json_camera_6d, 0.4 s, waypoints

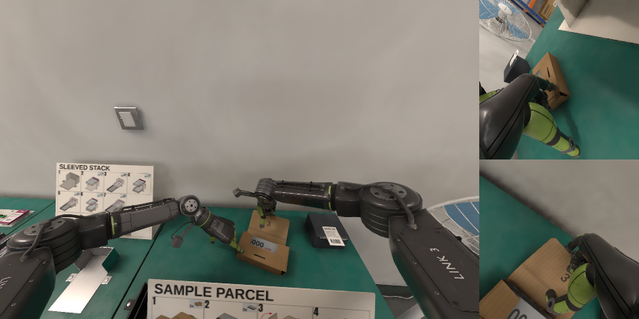R 95 259 684, 2 96 28, 19 -27 94, 40, tips 15 9 116, 15 84 117, 6 44 74, -10 41 66, -22 39 59. L -49 321 600, 13 77 62, -94 -11 33, 73, tips 15 12 123, 16 -108 123, 6 -43 74, -10 -40 66, -21 -39 60. Base. Camera 621, 0 -86 -51
{"right": {"position": [0.095, 0.259, 0.684], "rotation": [-0.981, -0.038, 0.190, 0.193, -0.274, 0.942], "gripper": 0.040, "thumb": [0.015, 0.009, 0.116], "index": [0.015, 0.084, 0.117], "middle": [0.006, 0.044, 0.074], "ring": [-0.010, 0.041, 0.066], "little": [-0.022, 0.039, 0.059]}, "left": {"position": [-0.049, 0.321, 0.600], "rotation": [-0.322, 0.630, -0.707, -0.937, -0.105, 0.332], "gripper": 0.073, "thumb": [0.015, 0.012, 0.123], "index": [0.016, -0.108, 0.123], "middle": [0.006, -0.043, 0.074], "ring": [-0.010, -0.040, 0.066], "little": [-0.021, -0.039, 0.060]}, "base": [0.000, 0.000, 0.000]}

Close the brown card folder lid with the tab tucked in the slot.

{"right": {"position": [0.088, 0.245, 0.622], "rotation": [-0.996, 0.026, -0.083, -0.087, -0.383, 0.920], "gripper": 0.040, "thumb": [0.015, 0.009, 0.116], "index": [0.015, 0.085, 0.117], "middle": [0.006, 0.044, 0.074], "ring": [-0.010, 0.041, 0.067], "little": [-0.021, 0.039, 0.059]}, "left": {"position": [-0.051, 0.329, 0.602], "rotation": [-0.332, 0.623, -0.708, -0.937, -0.135, 0.321], "gripper": 0.070, "thumb": [0.015, 0.012, 0.123], "index": [0.019, -0.105, 0.124], "middle": [0.006, -0.044, 0.074], "ring": [-0.010, -0.040, 0.066], "little": [-0.021, -0.039, 0.060]}, "base": [0.000, 0.000, 0.000]}
